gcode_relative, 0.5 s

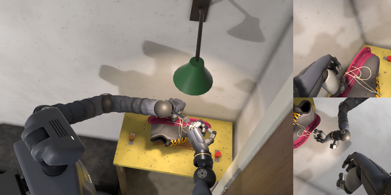R 595 -105 491, 93 34 -12, -35 94 0, 7, tips 17 31 106, 18 63 108, 7 44 74, -10 40 66, -21 39 60. L 620 92 243, 5 -5 -100, -90 -44 -3, 8, tips 17 -31 106, 18 -64 108, 6 -44 75, -10 -40 66, -21 -39 59. Base. Camera 119 -448 1487, 28 47 -83, 87 -50 1

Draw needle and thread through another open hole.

T1 G91 G1 X0.0 Y0.0 Z0.0 A0.0 B0.0 C0.0 S6.9
T2 G91 G1 X2.2 Y-1.4 Z-19.2 A-3.3 B-3.1 C4.2 S8.6
